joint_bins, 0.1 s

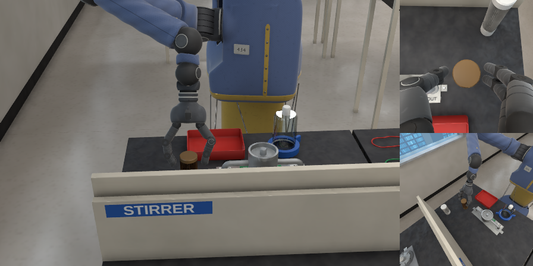R joints 126 37 -122 110 -62 -1 -113, 848 -189 112, 44 3 -90, 7 -100 0, 76, tips 0 -50 176, 15 48 178, -15 49 178. Torso joints 455. Base. Camera 2075 7 958, -85 -11 -52, -11 99 -3

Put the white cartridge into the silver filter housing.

131 128 129 124 126 133 125 129 128 128 128 128 128 128 128 128 128 128 128 128 128
